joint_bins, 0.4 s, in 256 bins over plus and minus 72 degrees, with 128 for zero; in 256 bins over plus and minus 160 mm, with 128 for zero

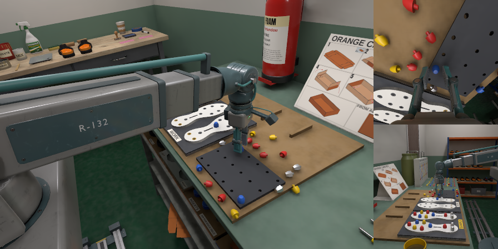R joints -13 80 70 60 0 -80 -107, 617 127 46, 0 0 -100, -87 -50 0, 32. Torso joints 706. Base. Camera 252 -359 525, 31 78 -54, 89 -44 -12

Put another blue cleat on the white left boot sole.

128 127 128 128 128 129 128 85 128 128 128 128
